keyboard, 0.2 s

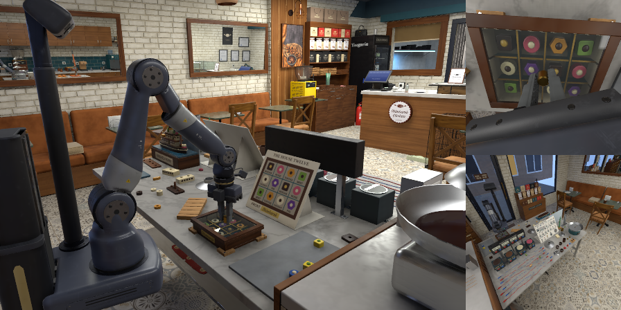R -40 499 1027, 0 100 1, 84 0 -54, 18. Base. Camera 561, -1 26 97, 100 3 0

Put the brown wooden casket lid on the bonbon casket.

> f1 z14
